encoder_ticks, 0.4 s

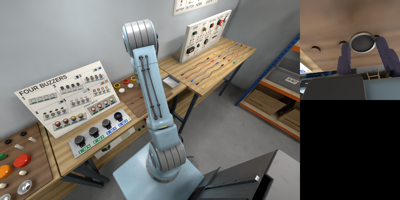R joints 19 37 -9 105 -2 44 -45, 514 -214 871, 0 1 -100, 0 -100 -1, 41. Torso joints 484. Base. Camera -1 135 1467, 49 -41 -77, -65 -76 0
2260,2472,1942,3248,2024,2554,1533,41,484,0,0,2048

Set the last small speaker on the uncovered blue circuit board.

2129,2397,1940,3400,2054,2465,1668,35,484,0,0,2048
